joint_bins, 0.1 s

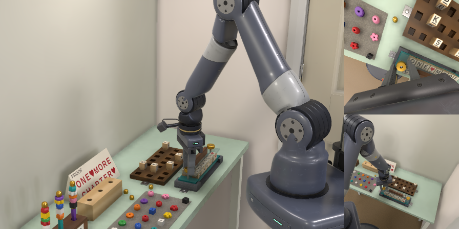R joints 65 43 108 0 29 123, 215 -332 64, 0 0 -100, -13 -99 0, 32. Torso joints 532. Base. Camera 940 1095 836, -40 -85 -35, -91 42 2

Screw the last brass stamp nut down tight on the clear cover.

128 128 128 126 127 85 75 128 128 128 128
